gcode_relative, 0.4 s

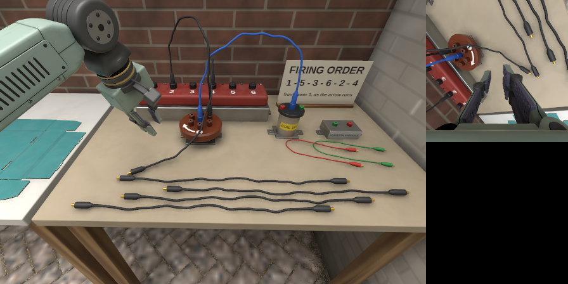R 652 180 1016, 34 -12 -93, -79 50 -35, 24. Base. Camera 240 5 1307, 76 4 -64, 6 -100 0

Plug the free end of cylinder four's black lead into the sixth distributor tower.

G91 G1 X6.4 Y89.7 Z-18.6 A8.0 B6.8 C29.4 S23.7
